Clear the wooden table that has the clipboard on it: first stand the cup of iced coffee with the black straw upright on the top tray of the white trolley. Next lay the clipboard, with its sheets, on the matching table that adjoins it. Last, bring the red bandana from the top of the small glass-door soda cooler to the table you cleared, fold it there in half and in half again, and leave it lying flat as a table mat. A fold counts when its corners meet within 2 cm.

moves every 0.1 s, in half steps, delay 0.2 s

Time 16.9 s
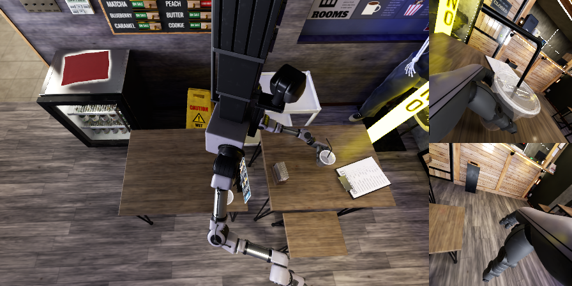C564 R613836219512598515586497450096t515488623i526605624m505606625r484606622l460602603e515791264 L698852390521538410403500477077t515507625i524414625m505415625r486418622l465420609e586813439

L498452499497500501500
L500432500
L502410501
L502402501
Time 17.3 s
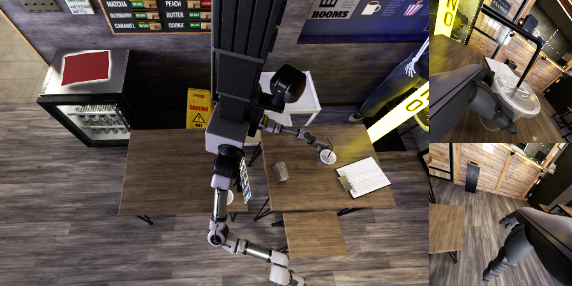C564 R613836219512598515586497450096t515488623i526605624m505606625r484606622l460602603e515791264 L698845390521537409403499477077t515507625i524414625m505415625r486418622l465420609e584814439

L500412500
L500434500
L500462500
hold
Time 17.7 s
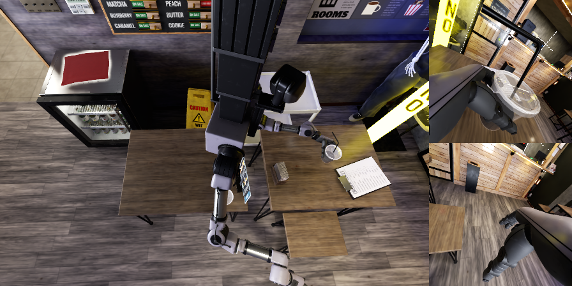C564 R613836219512598515586497450096t515488623i526605624m505606625r484606622l460602603e515791264 L698827390521537410403499477077t515507625i524414625m505415625r486418622l465420609e582815440

L501498498
hold
B500501501
B501501506
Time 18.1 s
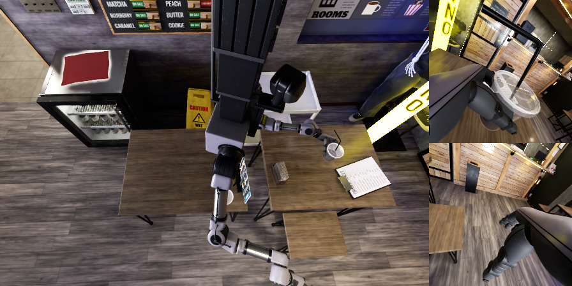C564 R613836219512598515586497450096t515488623i526605624m505606625r484606622l460602603e515791264 L698824390521537409403499477077t515507625i524414625m505415625r486418622l465420609e583814440

B504502515
B506503526
Lt501491502 B508505538
B510507548
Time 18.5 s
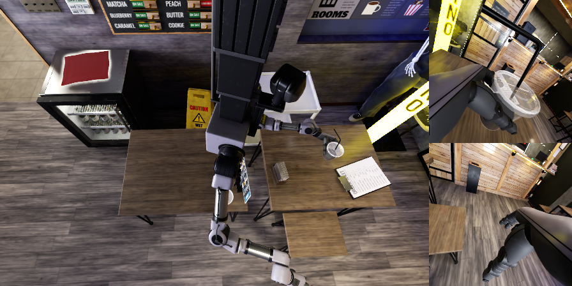C564 R618836222512598515588497452096t515488623i526605624m505606625r484606622l460602603e521791264 L698824395523537410403499475077t515507625i524414625m505415625r486418622l465420609e582815442

B512509556
B514510564
B515510572
B516511578
